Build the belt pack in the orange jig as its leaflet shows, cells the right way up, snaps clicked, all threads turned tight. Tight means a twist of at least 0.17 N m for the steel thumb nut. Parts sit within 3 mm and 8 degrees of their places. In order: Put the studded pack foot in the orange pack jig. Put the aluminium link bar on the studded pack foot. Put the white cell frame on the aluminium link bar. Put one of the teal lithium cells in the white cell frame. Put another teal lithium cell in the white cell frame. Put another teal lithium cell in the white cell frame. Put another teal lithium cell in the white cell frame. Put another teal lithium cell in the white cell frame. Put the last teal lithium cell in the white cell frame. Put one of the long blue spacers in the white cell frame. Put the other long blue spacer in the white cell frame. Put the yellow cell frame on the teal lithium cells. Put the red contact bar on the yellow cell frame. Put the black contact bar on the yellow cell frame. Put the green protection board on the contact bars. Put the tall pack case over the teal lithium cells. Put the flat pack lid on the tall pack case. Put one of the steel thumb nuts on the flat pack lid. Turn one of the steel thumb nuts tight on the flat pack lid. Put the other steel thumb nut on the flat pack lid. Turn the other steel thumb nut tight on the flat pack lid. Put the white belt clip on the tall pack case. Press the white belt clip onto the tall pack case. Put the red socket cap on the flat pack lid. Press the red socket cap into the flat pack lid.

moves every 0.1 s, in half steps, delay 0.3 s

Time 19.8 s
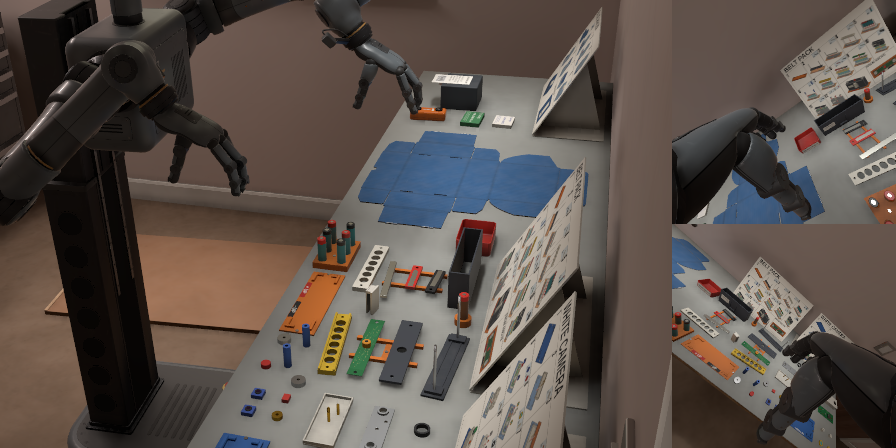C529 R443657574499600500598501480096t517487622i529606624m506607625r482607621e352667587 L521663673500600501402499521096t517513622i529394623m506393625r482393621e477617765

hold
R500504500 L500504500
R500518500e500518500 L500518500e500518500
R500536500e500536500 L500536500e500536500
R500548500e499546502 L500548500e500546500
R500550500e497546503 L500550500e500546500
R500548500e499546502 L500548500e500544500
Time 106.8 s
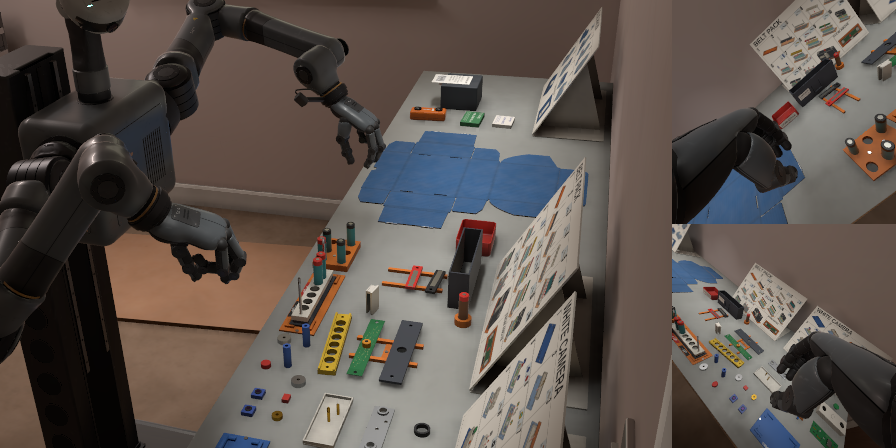C529 R451668522502597522600496506027t516525623i525569624m506568624r487540566e367689516 L507699686500600500407500536024t517473624i525433625m506433624r487460567e421637755

R580486630531502528500e609490522
R575484645527504533500e611480529
R567484658519506536500e612470537
R553482665511506537500
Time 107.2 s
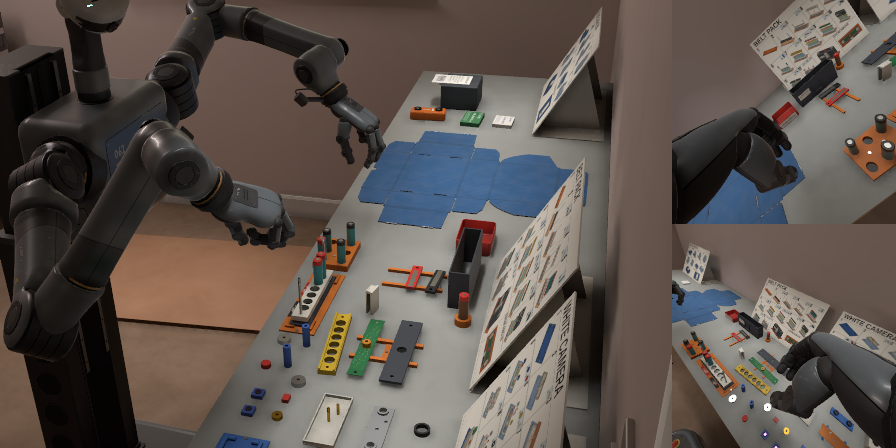C529 R465666540492591541599504510027t516525623i525569624m506568624r487540566e388688517 L507699686500600500407500536024t517473624i525433625m506433624r487460567e421637755

R541484668501508537500
R528488668492512535500
R515494665483516533500e585430560
R504502656479518529500e574424564
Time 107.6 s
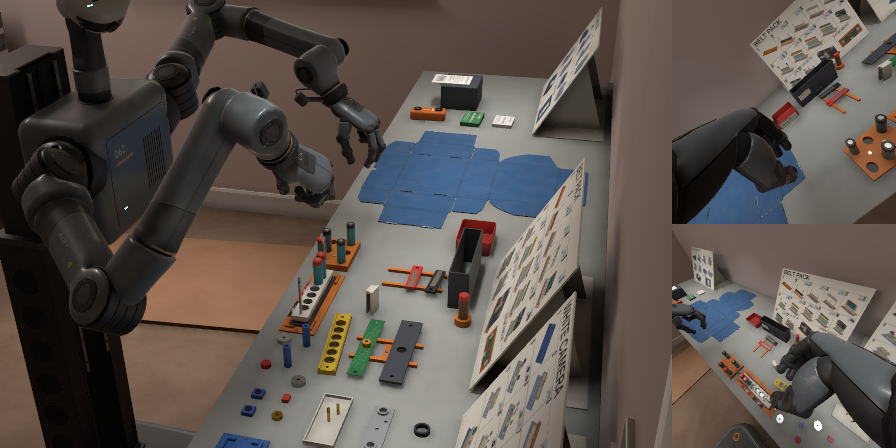C529 R481661576469577556595531510027t516525623i525569624m506568624r487540566e412681525 L507699686500600500407500536024t517473624i525433625m506433624r487460567e421637755

R497510645473522524500e564424568
R490518632468526517500e554422573 Le500500500
R486524615463528511500e544422575
R485530597461530504500e533424574
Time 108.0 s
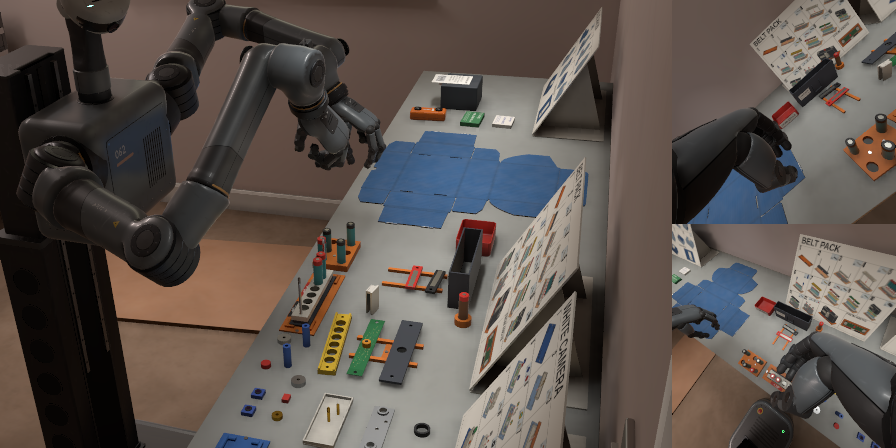C529 R485660611455574551584554496027t516525623i525569624m506568624r487540566e431667538 L507699686500600500407500536024t517473624i525433625m506433624r487460567e421637755

R488532578460532498500e523424573
R490532562462534492500e516430572
R495530547465534486500e506436565
R499528533467532483500e500438562
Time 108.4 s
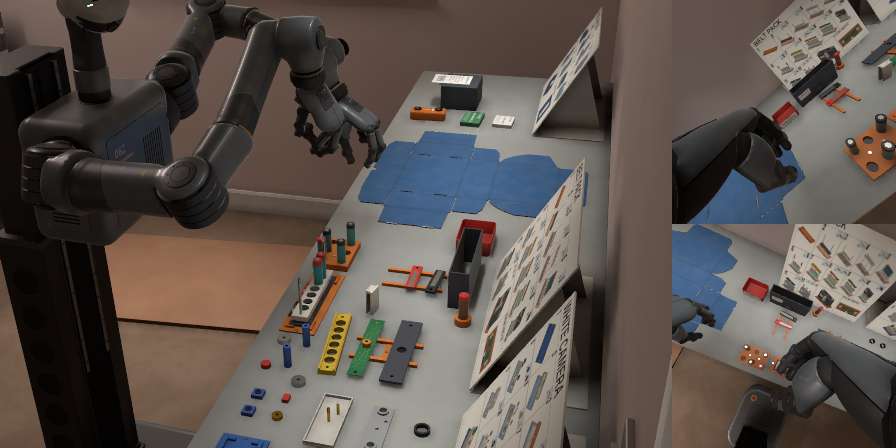C529 R482666635457582539575556464027t516525623i525569624m506568624r487540566e441650554 L507699686500600500407500536024t517473624i525433625m506433624r487460567e421637755

R502524523470530480500e496444559
R506520515472526480500e494454555
R506514508475524480500e493462549
R509510502478522479500e491468542
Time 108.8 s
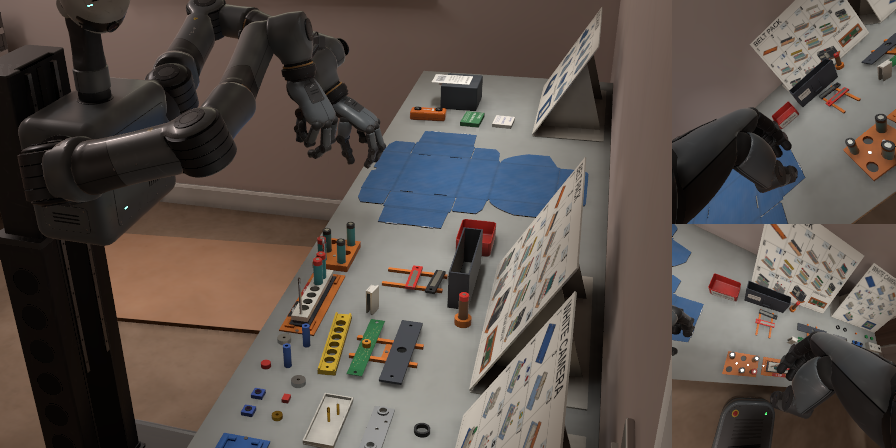C529 R482672645470592525567539437027t516525623i525569624m506568624r487540566e443636569 L507699686500600500407500536024t517473624i525433625m506433624r487460567e421637755

R508506499482518480500e491472534
R507504498487514484500
R504502498490510487500e493484521
R504502498494506492500
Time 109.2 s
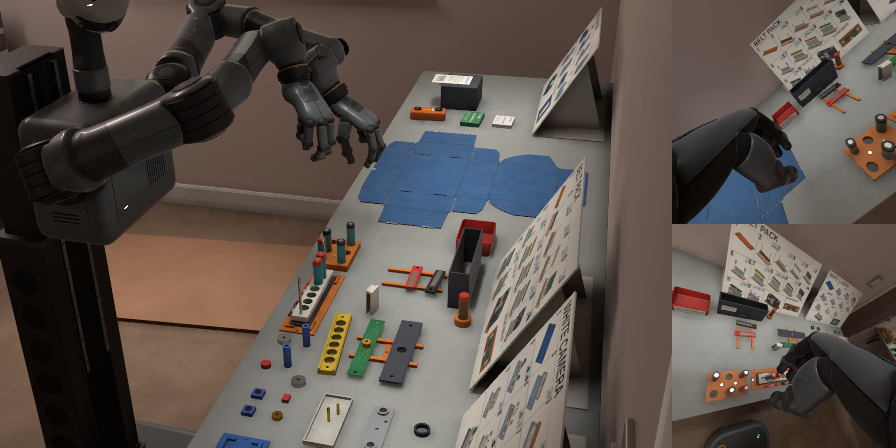C529 R484676647487599510557515419027t516525623i525569624m506568624r487540566e441627579 L507699686500600500407500536024t517473624i525433625m506433624r487460567e421637755

hold
R500500500498502499500
hold
R498498499500500500500
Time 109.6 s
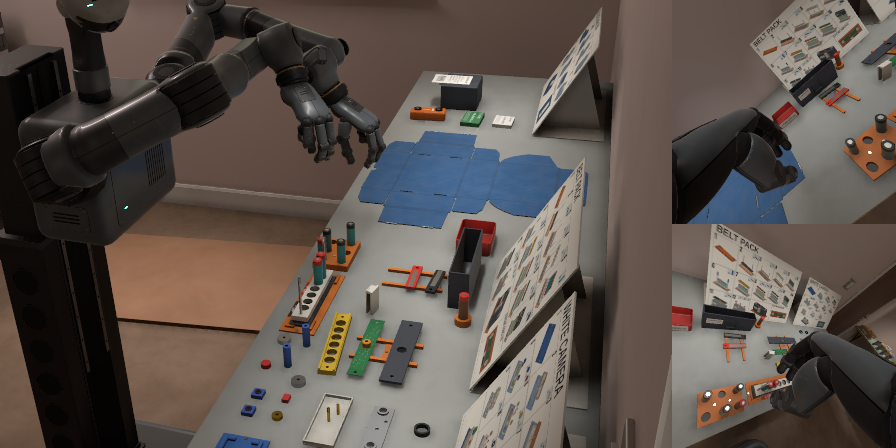C529 R486677646499600501549501413027t516525623i525569624m506568624r487540566e440624584 L507699686500600500407500536024t517473624i525433625m506433624r487460567e421637755

hold
R500500500e494490501
Re486476507
Re480464512
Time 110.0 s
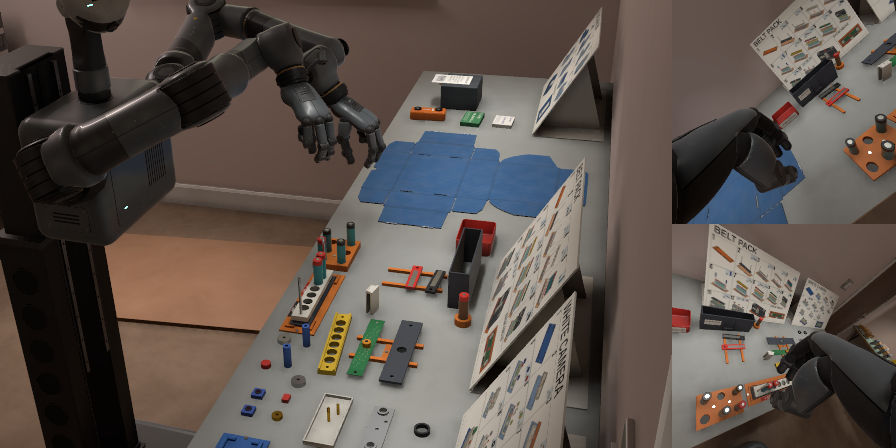C529 R486677647500600500548500412027t516525623i525569624m506568624r487540566e440623584 L507699686500600500407500536024t517473624i525433625m506433624r487460567e421637755

Re482470509
hold
hold
hold
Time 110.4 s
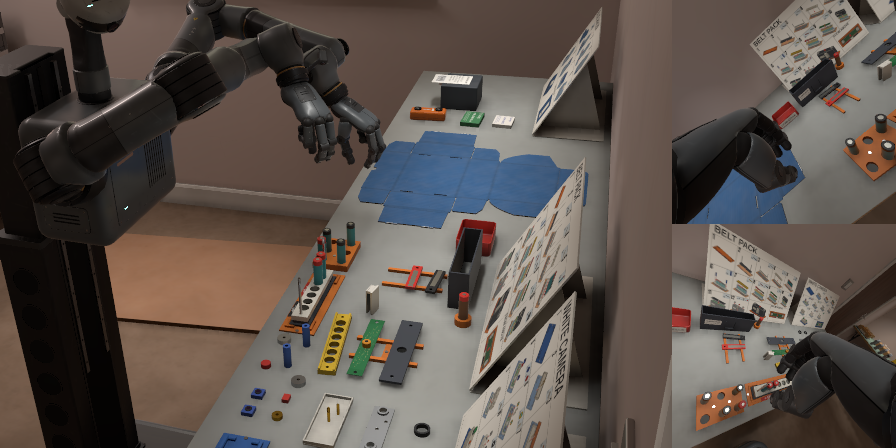C529 R486677646500600500548500412027t516525623i525569624m506568624r487540566e438619586 L507699686500600500407500536024t517473624i525433625m506433624r487460567e421637755

hold
Re484476510
Re469454521
Re463450526
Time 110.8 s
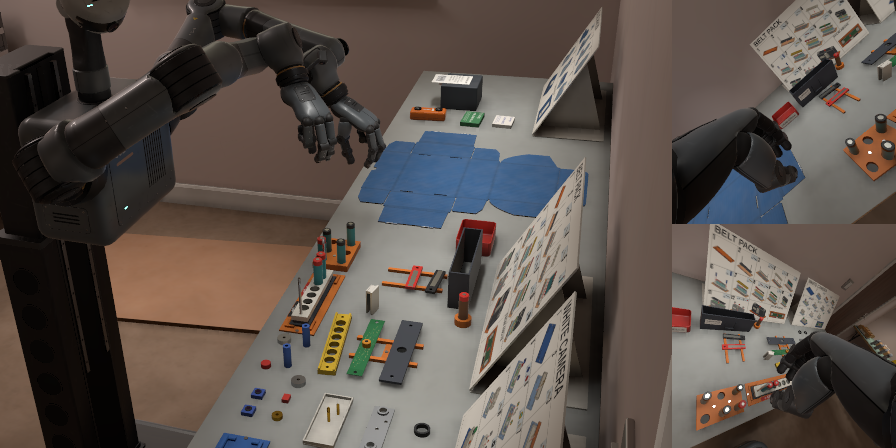C529 R486677646500600500548500412027t516525623i525569624m506568624r487540566e437617586 L507699686500600500407500536024t517473624i525433625m506433624r487460567e421637756

Re462456528
Re463462529
hold
hold
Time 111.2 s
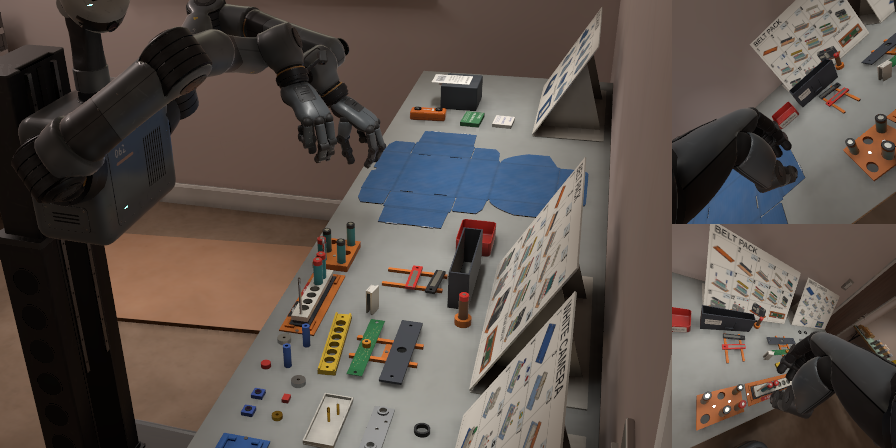C529 R486677646500600500548500412027t516525623i525569624m506568624r487540566e432610590 L507699686500600500407500536024t517473624i525433625m506433624r487460567e421637755

hold
R500490500
R500482500
R498490499
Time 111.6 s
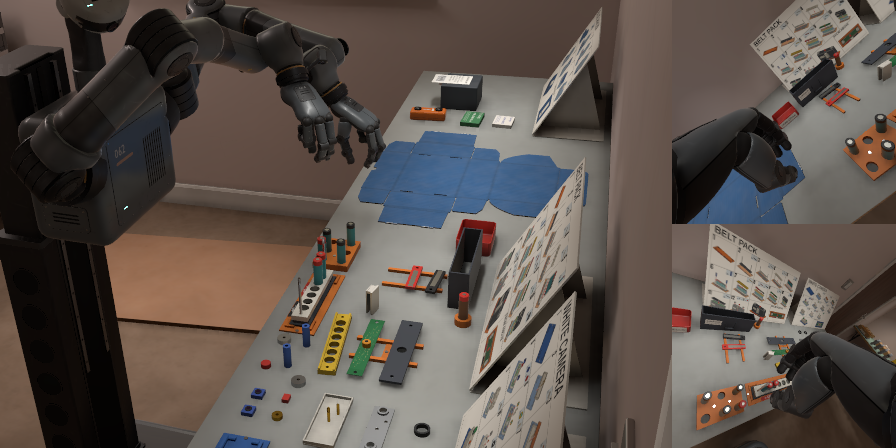C529 R486677647500600500548500412027t516525623i525569624m506568624r487540566e427605594 L507699686500600500407500536024t517473624i525433625m506433624r487460567e421637755

R497504500
hold
hold
hold
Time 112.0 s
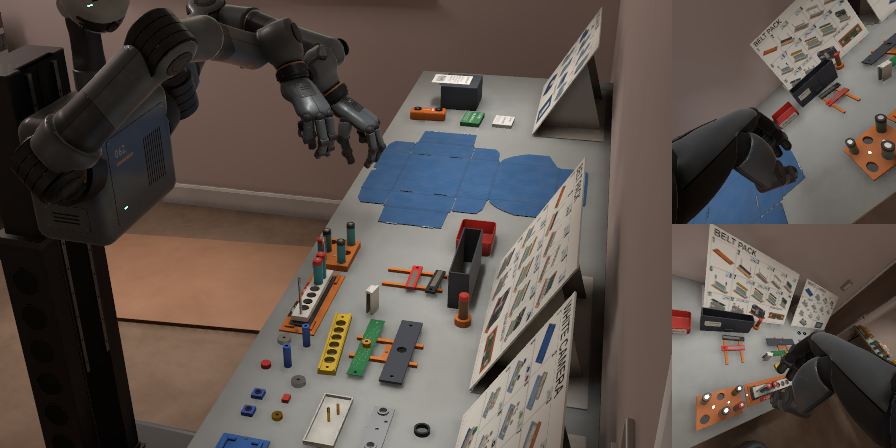C529 R486675646500600500548500412027t516525623i525569624m506568624r487540566e427605593 L507699686500600500407500536024t517473624i525433625m506433624r487460567e421637755

R500500500
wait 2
R500502500
R499504502499498502500e508508496
R496508502e525526485
R495510503499498502500e540546473
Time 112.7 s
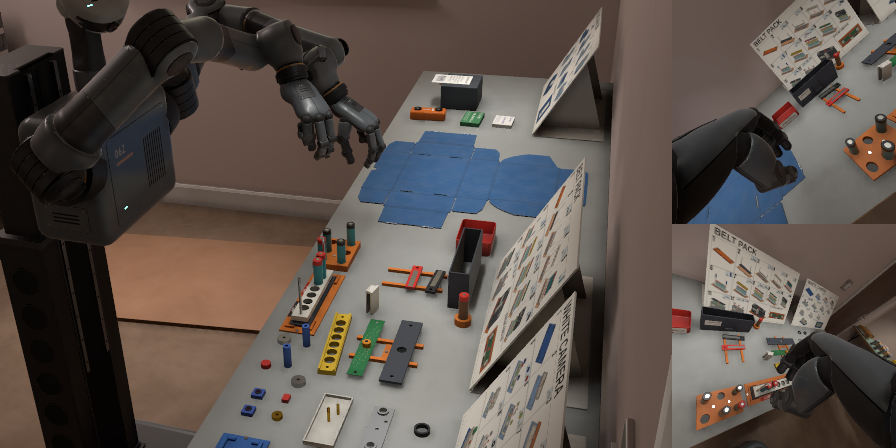C529 R486676646500600500548500412027t516525623i525569624m506568624r487540566e427605593 L507699686500600500407500536024t517473624i525433625m506433624r487460567e421637756

R499508502e548560470
R501502498e547566468
R504498495501502498500e538560472
R504498495e525544479
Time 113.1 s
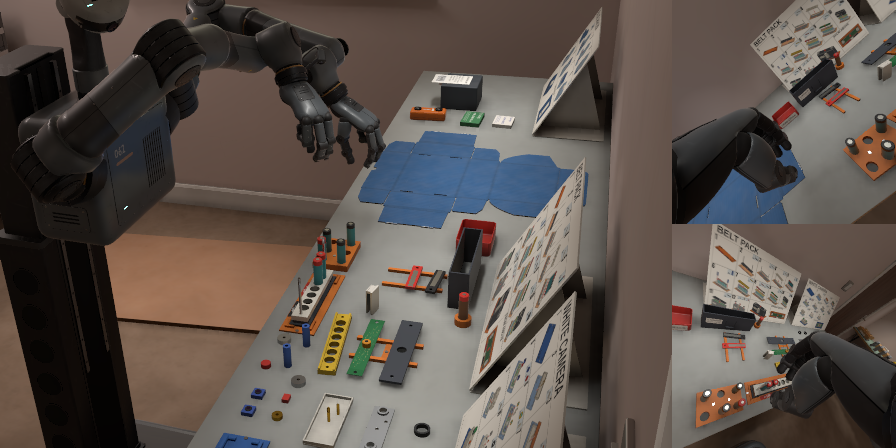C529 R485677647499600499549500413027t516525623i525569624m506568624r487540566e431610590 L507699686500600500407500536024t517473624i525433625m506433624r487460567e421637756

R503498497501502498500e510522490
hold
hold
hold
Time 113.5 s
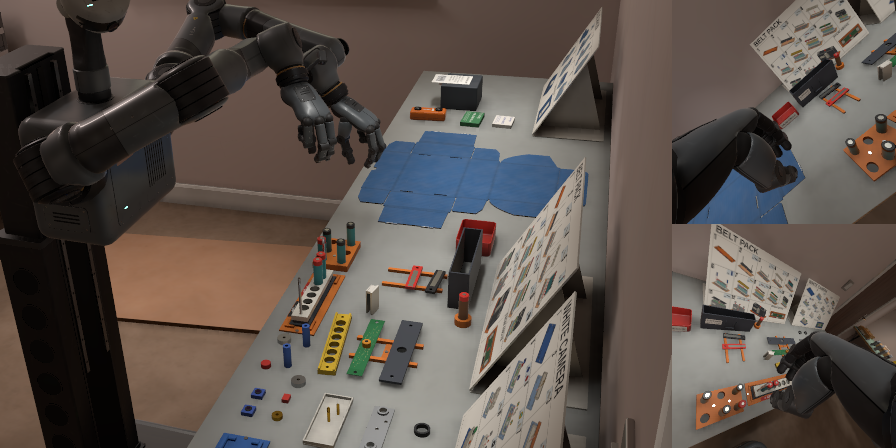C529 R486677647499600500549500413027t516525623i525569624m506568624r487540566e439622585 L507699686500600500407500536024t517473624i525433625m506433624r487460567e421637756

hold
Re496490502
Re486474507
Re480464509
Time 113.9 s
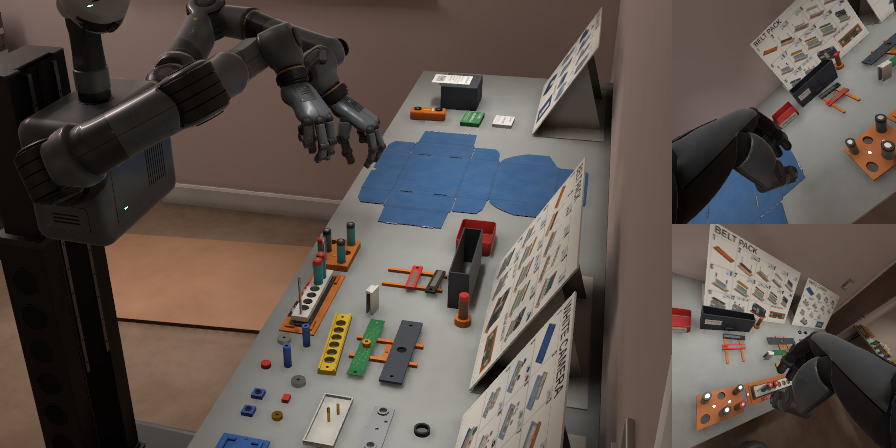C529 R486677647500600500548500413027t516525623i525569624m506568624r487540566e440623584 L507699686500600500407500536024t517473624i525433625m506433624r487460567e421637756

hold
hold
hold
hold
